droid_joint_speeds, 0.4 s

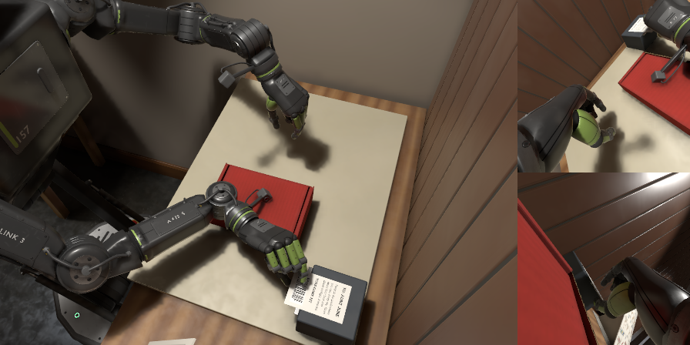R joints 45 -2 -69 61 -51 -83 72, 637 -52 96, 61 -58 -54, 67 2 74, 14, tips 15 26 124, 15 67 125, 6 43 74, -10 40 66, -21 39 59. L joints 36 49 -27 110 51 -79 17, 510 264 149, 1 0 -100, -95 30 -1, 21, tips 15 -21 124, 16 -72 125, 7 -44 75, -10 -40 66, -21 -39 60. Torso joints 436. Base. Camera 710 -359 895, -23 53 -81, 93 36 -3

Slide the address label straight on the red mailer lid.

[0.06, 0.00, -0.08, -0.04, 0.08, -0.02, 0.05, 0.85, 0.000, 0.000, 0.000, 0.000, 0.000, 0.000, 0.000, 0.000, 0.000, 0.000, 0.000, 0.000, 0.000, 0.000, 0.000, 0.00, 0.00, 0.00, 0.00, 0.00, 0.00, 0.00, 0.78, 0.000, 0.000, 0.000, 0.000, 0.000, 0.000, 0.000, 0.000, 0.000, 0.000, 0.000, 0.000, 0.000, 0.000, 0.000, -0.002, 0.000, 0.000, 0.000]
